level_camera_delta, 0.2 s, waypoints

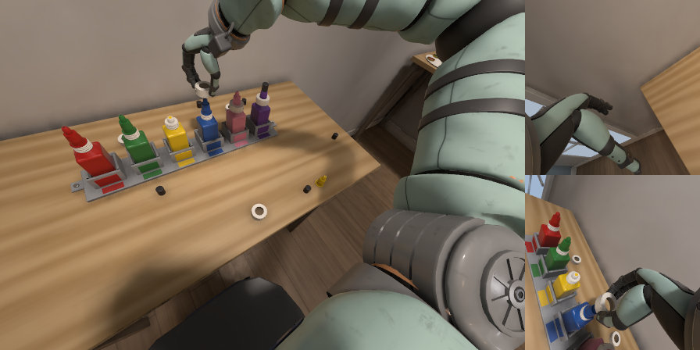R -83 229 355, 0 100 0, -85 0 53, 29, tips 13 19 104, 18 60 105, 4 61 105. L -487 122 -44, 0 100 0, 77 0 -64, 81, tips 13 10 103, 18 -89 104, 3 -90 105. Base. Camera 406, 14 83 55, 99 -17 0

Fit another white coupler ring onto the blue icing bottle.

R501499500500500500485t501518495i499488497m501493498 L500500500 B500500500
